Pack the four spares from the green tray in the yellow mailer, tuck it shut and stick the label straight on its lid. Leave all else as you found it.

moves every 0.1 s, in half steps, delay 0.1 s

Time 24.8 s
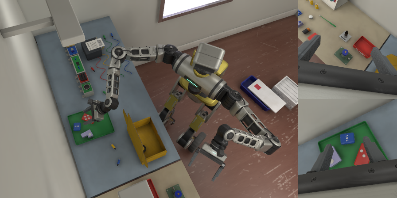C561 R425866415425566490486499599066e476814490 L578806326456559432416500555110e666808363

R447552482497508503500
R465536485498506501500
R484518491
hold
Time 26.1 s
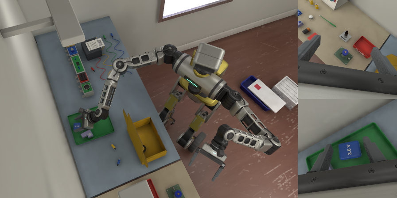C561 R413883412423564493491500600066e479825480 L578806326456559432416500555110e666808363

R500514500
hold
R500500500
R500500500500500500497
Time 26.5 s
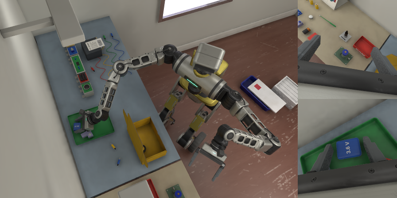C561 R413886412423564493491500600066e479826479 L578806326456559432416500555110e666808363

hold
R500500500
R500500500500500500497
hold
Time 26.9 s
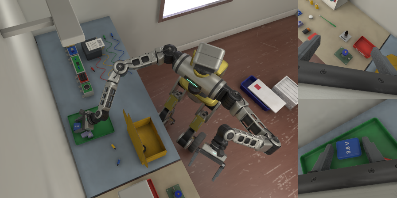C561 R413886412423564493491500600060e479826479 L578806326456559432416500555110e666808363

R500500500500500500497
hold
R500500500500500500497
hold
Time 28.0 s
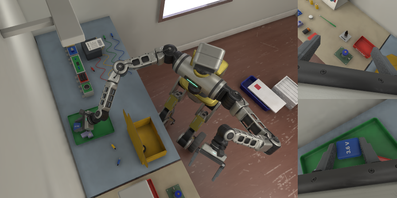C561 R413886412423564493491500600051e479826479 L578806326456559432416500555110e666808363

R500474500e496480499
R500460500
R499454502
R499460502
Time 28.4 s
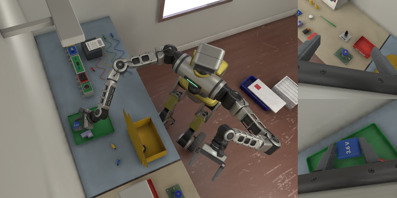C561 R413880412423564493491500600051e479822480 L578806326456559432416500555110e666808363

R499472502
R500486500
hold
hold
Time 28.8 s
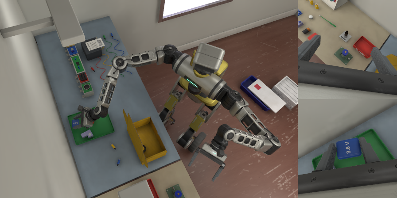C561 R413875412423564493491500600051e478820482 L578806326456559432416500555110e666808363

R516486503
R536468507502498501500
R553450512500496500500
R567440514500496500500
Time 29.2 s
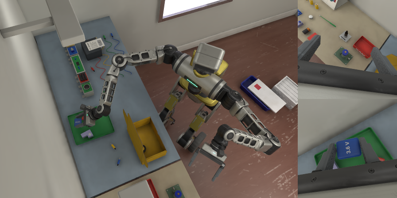C561 R418870413423564492490500599051e477817484 L578806326456559432416500555110e666808363

R574432517500494500500
R576432517501494498500
R578434518501494498500
R582436519502494499500e502462528
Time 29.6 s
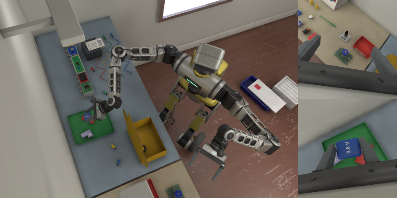C561 R434856416424564489485500599051e476810493 L578806326456559432416500555110e666808363

R584436519502494499500
R582438519500494500500
R585442518500492500500
R589444517501492498500
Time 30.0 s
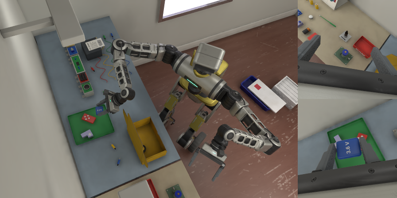C561 R455841421425564484479500598051e477802499 L578806326456559432416500555110e666808363

R591448515501492498500
R594454514502492499500
R598460509502490499500e513460479
R601466504501490498500e523440473
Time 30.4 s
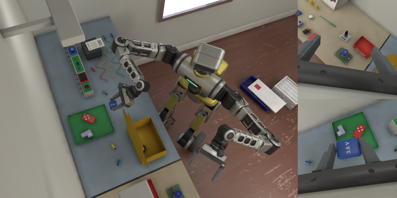C561 R472831423426565480474499596051e478798498 L578806326456559432416500555110e666808363

R604482496501490496500e533426466
R603500485501488496500e544426453
R593524468501490496500e539452435
R579546455504492495500e531486418
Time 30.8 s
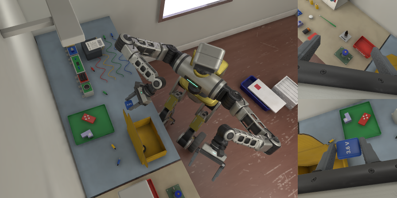C561 R494829421429566474465500594051e485783491 L578806326456559432416500555110e666808363

R557564444504492495500e522514415
R538574436502494494500e518530420
R523580432502496494500e517540426
R512580433501496496500e516544434
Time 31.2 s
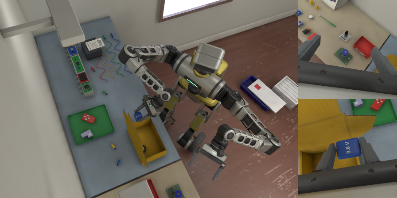C561 R506846406434570473461499592051e491787468 L578806326456559432416500555110e666808363

R504580445e512546447
R498582458499498498500e508548459
R496580472
R492576485e496554480
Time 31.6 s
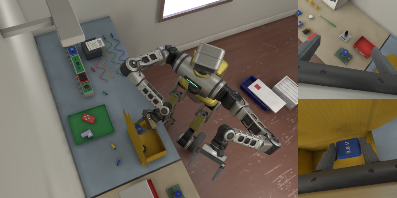C561 R506861397435571472460500592051e493794460 L578806326456559432416500555110e666808363

R489574495e491556489
R489572496e495550490
R493566496e502540488
R493556496
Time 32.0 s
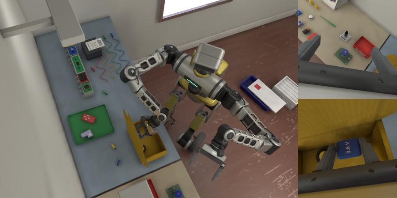C561 R504877396435571472460500592051e492806456 L578806326456559432416500555110e666807363

R494542498
R496530501
R498516499
R498506499500500500511
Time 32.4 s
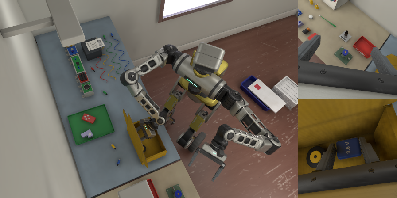C561 R503886395435571472460500591052e493812455 L578806326456559432416500555110e666808363

hold
R500500500
hold
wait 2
R504478501
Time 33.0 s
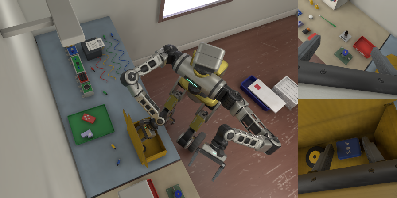C561 R503886395435570471460500592062e493812454 L578806326456559432416500555110e666808363

R505452504
R509426505
R512408508502500499504e499442516
R513398512502498499500e496434526
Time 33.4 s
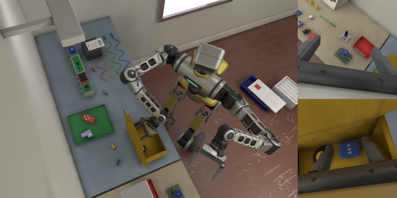C561 R504874396435571471460500591062e492803457 L578806326456559432416500555110e666808363

R509400519501494496526e490440539
R497420545505486489500
R482442572511476485504
R469464587512470483500
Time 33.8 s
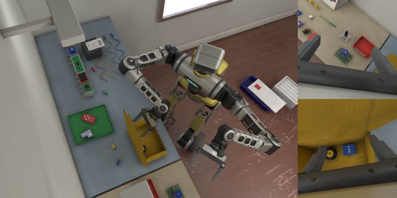C561 R506856401440574470455500589092e489794466 L578806326456559432416500555110e666808363

R462482591511470485500
R452496590510472488500
R443506585507474492500e480530653
R432518578506476495500
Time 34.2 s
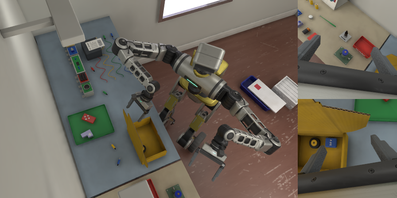C561 R498851420456582464436499577097e479795497 L578806326455559432416500555110e666808363

R425524567502478499500
R418532556500478500500
R411534544499480502500
R405538530497480503500
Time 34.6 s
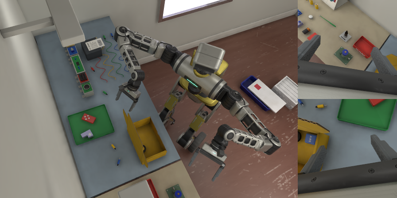C561 R480857437466584457422500563097e482810532 L578806326455559432416500555110e666808363

R403540516494480505500
R403540504494482505500
R403538489492482506500
R405536475492482506500
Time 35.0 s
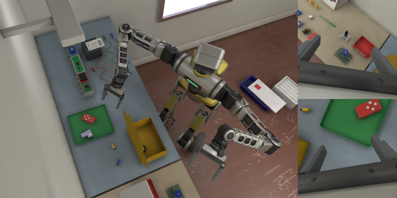C561 R462864440470582451415500552097e485814539 L578806326456559432416500555110e666808363

R406534467493484504500e481492459
R410530458493486504500
R418524454490488505500
R438520462493490504500
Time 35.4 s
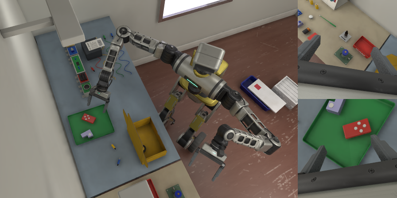C561 R441872434474577442409500542097e481814531 L578806326456559432416500555110e666808363

R458512473495492503500
R480504483
hold
hold
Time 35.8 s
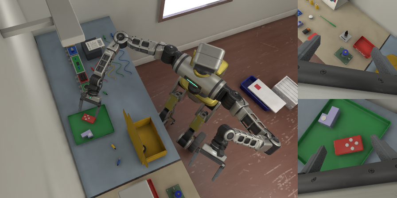C561 R431875428476575438407500537097e478815523 L578806326456559432416500555110e666808363

hold
hold
R499516491
R497532482
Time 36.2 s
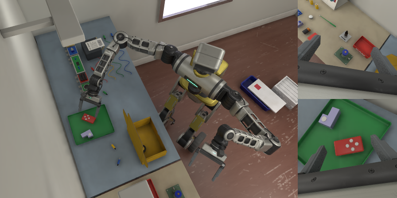C561 R431875428476574438407500537097e478815523 L578806326456559432416500555110e666808363

R497540482
R499538489
R499534496
R498528499
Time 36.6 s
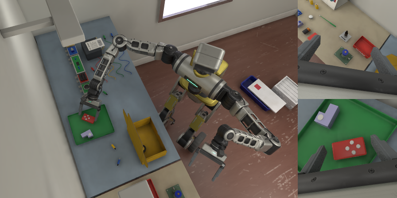C561 R430882425476575438407500537097e477817518 L578806326456559432416500555110e666808363

R500516500
hold
hold
hold
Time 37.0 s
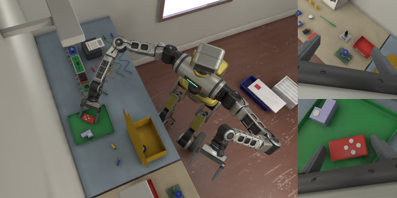C561 R430886425476574438407500537097e477819517 L578806326456559432416500555110e666808363

R500500500500500500497
hold
R500500500500500500497
hold
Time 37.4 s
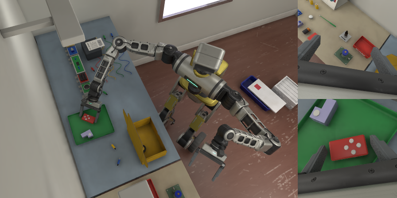C561 R430886425476574438407500537090e477819517 L578806326456559432416500555110e666808363

R500500500500500500497
hold
R500500500500500500497
hold
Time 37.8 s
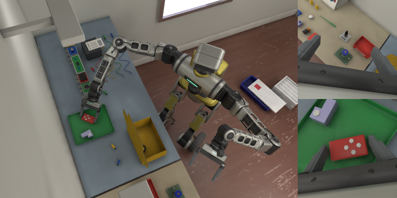C561 R430886425476574438407500537084e477819517 L578806326456559432416500555110e666808363

R500500500500500500497
hold
R500500500500500500497
hold
R500500500500500500497
hold
R500494500500500500497
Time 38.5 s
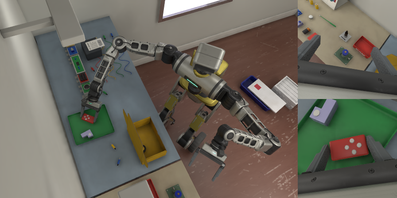C561 R430886425475574438407500537079e477819517 L578806326456559432416500555110e666808363

R500480500
R500466500500500500497
R500456500e502480507
R500458500
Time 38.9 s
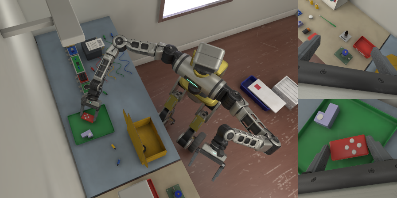C561 R430881425476574438407500537079e477818518 L578806326456559432416500555110e666808363

R500466500
R500480500
hold
hold
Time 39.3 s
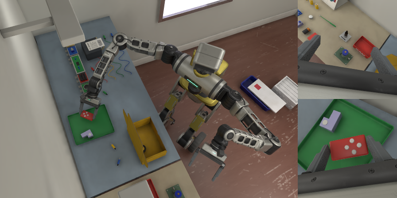C561 R430875425476574438407500537079e477815520 L578806326456559432416500555110e666807363

hold
R515488507501504498500
R531472514503506497500
R552456522505508497500
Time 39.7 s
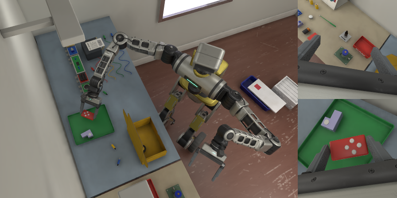C561 R432873426475575439408501538079e478814521 L578806326456559432416500555110e666807363

R568450529506510495500
R579450530506512494500
R585454530508514494500
R591464530508516494500
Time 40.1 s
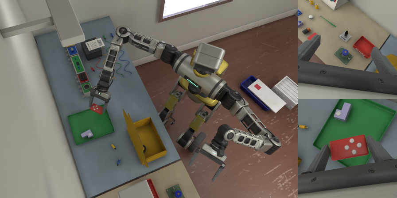C561 R450862432472579445412502547079e482811532 L578806326456559432416500555110e666807363

R596472527509518492500
R600480522511518491500
R602486515511518491500e496478484
R602490496511518493500e487462460
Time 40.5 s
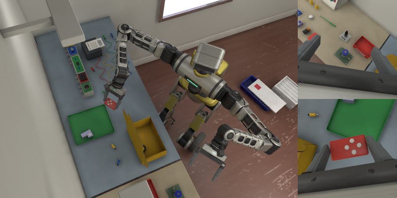C561 R471857437470584455419503559079e483809534 L578806326456559432416500555110e666808363

R597494477511516493500
R589498456509516492500
R581498439507514492500
R576500429506512494500e498450370
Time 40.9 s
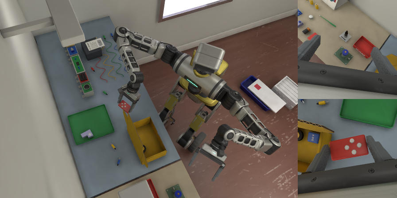C561 R488856430469587463426503567079e479802520 L578806326456559432416500555110e666808363

R571502424508512494500e509456367
R568500422506512494500e520468372
R568500422506512494500e529478379
R567500424506512495500e540482385
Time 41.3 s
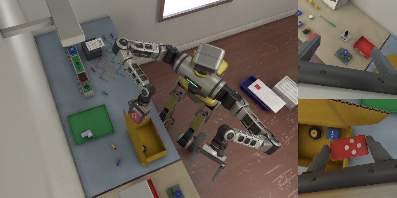C561 R503856413470591470433502574079e480793492 L578806326456559432416500555110e666808363

R568500422506512495500
R568500422506510495500
R567504424504510495500
R559518430504510495500
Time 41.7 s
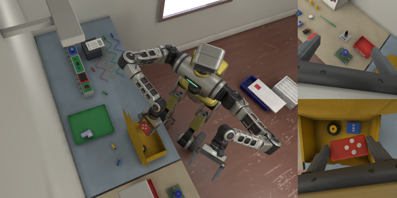C561 R518856396471593477440501580079e490790468 L578806326456559432416500555110e666808363

R545534441503508497500
R521554460502504499500
R500568479
R491572489
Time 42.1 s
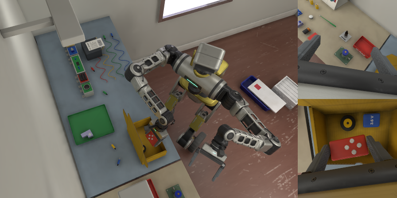C561 R525865385472594482444499583079e499795452 L578806326456559432416500555110e666808363

R490570493498500499500
R489564495
R491556495e503524490
R493542496
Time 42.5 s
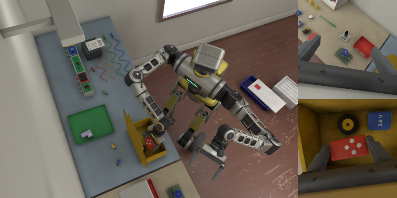C561 R523881383472594481444500583079e499805449 L578806326456559432416500555110e666808363

R497528497
R498516499
R498506499500500500511
hold
